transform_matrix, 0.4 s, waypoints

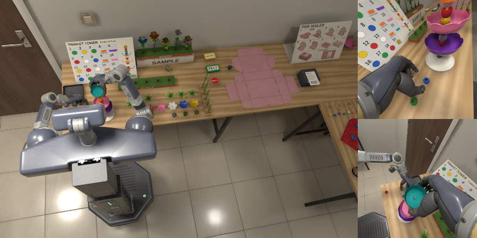R 426 -5 308, -26 26 -93, 71 70 0, 69, tips 15 7 124, 21 92 126, 4 91 125, -12 87 122, -28 87 110. L 461 129 59, -30 -30 -91, -70 71 0, 28, tips 15 -17 124, 15 -77 125, 6 -44 74, -10 -40 66, -21 -39 59. Base. Camera -386 -211 1685, 38 -15 -91, -17 -98 8
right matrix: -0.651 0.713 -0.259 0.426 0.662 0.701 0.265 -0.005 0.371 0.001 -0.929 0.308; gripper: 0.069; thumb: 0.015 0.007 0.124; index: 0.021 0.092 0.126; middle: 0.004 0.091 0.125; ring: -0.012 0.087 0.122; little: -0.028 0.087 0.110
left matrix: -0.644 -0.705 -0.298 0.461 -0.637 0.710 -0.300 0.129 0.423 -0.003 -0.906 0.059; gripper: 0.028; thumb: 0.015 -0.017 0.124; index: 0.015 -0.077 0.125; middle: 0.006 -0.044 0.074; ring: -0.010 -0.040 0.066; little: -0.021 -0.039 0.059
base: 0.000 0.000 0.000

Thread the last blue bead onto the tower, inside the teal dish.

right matrix: -0.652 0.713 -0.259 0.427 0.661 0.701 0.266 -0.005 0.371 0.002 -0.929 0.302; gripper: 0.054; thumb: 0.014 0.014 0.124; index: 0.021 0.089 0.126; middle: 0.004 0.086 0.125; little: -0.027 0.089 0.110
left matrix: -0.644 -0.705 -0.299 0.461 -0.637 0.710 -0.301 0.129 0.424 -0.003 -0.906 0.058; index: 0.015 -0.076 0.125
